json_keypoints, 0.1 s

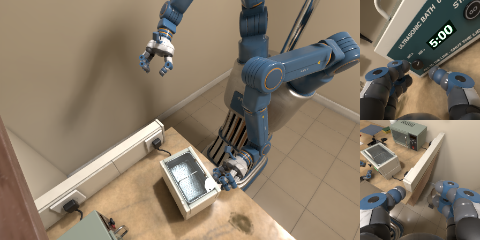R 518 -275 307, 72 35 -60, 44 -90 1, 45, tips 0 -35 116, 15 33 117, -15 33 117. L 566 146 54, 99 -8 -14, -16 -70 -69, 28, tips 0 26 116, 15 -25 117, -15 -25 118. Camera 850 229 729, -43 -46 -78, -74 68 0
{"right": {"points": [431.6, -317.7, 378.3, 503.5, -246.1, 306.5, 532.6, -304.7, 306.8], "thumb": [0.0, -34.7, 115.8], "index": [15.4, 33.3, 117.1], "middle": [-14.9, 33.3, 117.3]}, "left": {"points": [447.3, 156.1, 71.1, 561.9, 129.0, 37.7, 569.5, 162.8, 71.0], "thumb": [0.0, 26.0, 115.6], "index": [15.2, -24.9, 117.4], "middle": [-15.1, -24.5, 117.6]}}

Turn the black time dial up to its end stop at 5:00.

{"right": {"points": [431.5, -317.7, 378.4, 503.4, -246.0, 306.5, 532.4, -304.6, 306.9], "thumb": [0.0, -34.7, 115.7], "index": [15.6, 33.3, 117.2], "middle": [-14.9, 33.2, 117.4]}, "left": {"points": [435.0, 163.7, 74.7, 549.4, 137.0, 40.6, 557.1, 171.5, 73.3], "thumb": [0.0, 26.1, 115.6], "index": [15.1, -24.3, 117.5], "middle": [-15.0, -24.9, 117.7]}}
